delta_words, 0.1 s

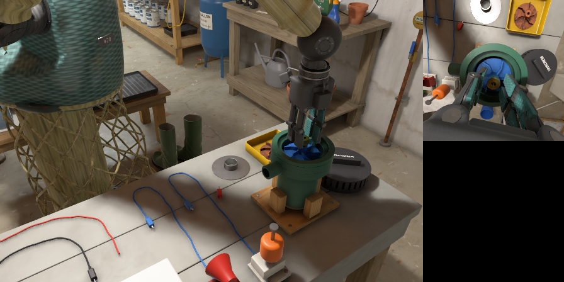R 210 463 680, 0 100 0, 92 0 39, 37. Camera 688, -1 57 82, 100 3 0

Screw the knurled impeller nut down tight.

R right 0 ccw 27
